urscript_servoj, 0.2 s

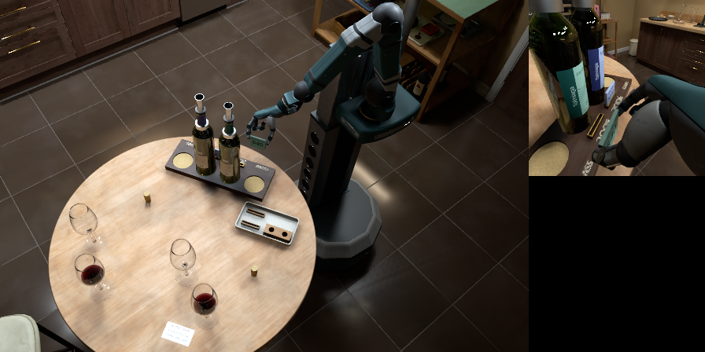R joints 104 5 136 -12 53, -26 -486 136, 37 -50 -79, -81 -59 0, 37, tips 15 10 124, 15 80 126, 6 45 62. Torso joints 677. Base. Camera 894 -1101 1451, -47 34 -81, 53 85 4
servoj([1.8179, 0.0854, 2.3823, -0.2156, 0.9208])
rq_move(156)
set_thumb([0.015, 0.010, 0.124])
set_index([0.015, 0.080, 0.126])
set_middle([0.006, 0.045, 0.062])
set_torso([0.677])
set_base([0.000, 0.000, 0.0000])

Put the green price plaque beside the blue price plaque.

servoj([1.8169, 0.0997, 2.3675, -0.2105, 0.9209])
rq_move(196)
set_thumb([0.016, 0.021, 0.124])
set_index([0.016, 0.067, 0.124])
set_middle([0.006, 0.044, 0.063])
set_base([0.000, 0.000, 0.0004])
